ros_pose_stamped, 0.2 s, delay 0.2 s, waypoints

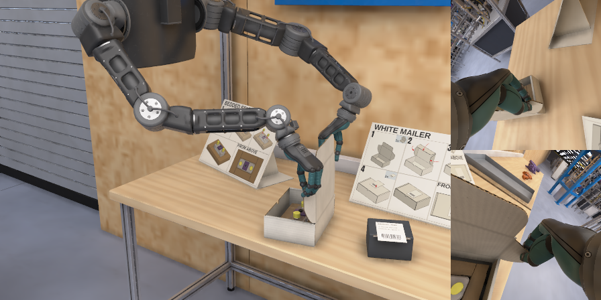R 626 14 194, -3 1 -100, 100 -2 -3, 0, tips 15 39 124, 21 52 125, 4 53 125, -13 49 123. L 537 309 193, 23 -1 -97, 79 58 18, 0, tips 15 -39 125, 21 -51 125, 4 -54 125, -13 -55 123. Base. Camera 1345 -1138 758, -63 71 -31, 75 66 -2
right_pose: {position: {x: 0.6264, y: 0.0136, z: 0.1940}, orientation: {x: -0.714, y: -0.700, z: 0.005, w: 0.014}}
right_gripper: {position: 0.0000}
right_thumb: {thumb_x: 0.0149, thumb_y: 0.0389, thumb_z: 0.1238}
right_index: {index_x: 0.0206, index_y: 0.0521, index_z: 0.1252}
right_middle: {middle_x: 0.0036, middle_y: 0.0534, middle_z: 0.1254}
right_ring: {ring_x: -0.0129, ring_y: 0.0494, ring_z: 0.1228}
left_pose: {position: {x: 0.5366, y: 0.3089, z: 0.1925}, orientation: {x: 0.455, y: 0.883, z: 0.048, w: 0.103}}
left_gripper: {position: 0.0000}
left_thumb: {thumb_x: 0.0147, thumb_y: -0.0387, thumb_z: 0.1249}
left_index: {index_x: 0.0211, index_y: -0.0514, index_z: 0.1252}
left_middle: {middle_x: 0.0041, middle_y: -0.0544, middle_z: 0.1249}
left_ring: {ring_x: -0.0128, ring_y: -0.0552, ring_z: 0.1227}
base: {forward: 0.0000, left: 0.0000, turn_left: 0.000}

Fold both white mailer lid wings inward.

right_pose: {position: {x: 0.6015, y: 0.0175, z: 0.1916}, orientation: {x: -0.860, y: -0.509, z: -0.007, w: 0.041}}
right_thumb: {thumb_x: 0.0166, thumb_y: 0.0515, thumb_z: 0.1197}
right_index: {index_x: 0.0201, index_y: 0.0439, index_z: 0.1220}
right_middle: {middle_x: 0.0043, middle_y: 0.0487, middle_z: 0.1229}
right_ring: {ring_x: -0.0125, ring_y: 0.0474, ring_z: 0.1220}
left_pose: {position: {x: 0.5156, y: 0.2892, z: 0.1903}, orientation: {x: 0.225, y: 0.963, z: 0.091, w: 0.116}}
left_thumb: {thumb_x: 0.0167, thumb_y: -0.0562, thumb_z: 0.1184}
left_index: {index_x: 0.0205, index_y: -0.0448, index_z: 0.1226}
left_middle: {middle_x: 0.0042, middle_y: -0.0524, middle_z: 0.1238}
left_ring: {ring_x: -0.0119, ring_y: -0.0505, ring_z: 0.1207}
base: {forward: -0.0003, left: 0.0000, turn_left: 0.000}
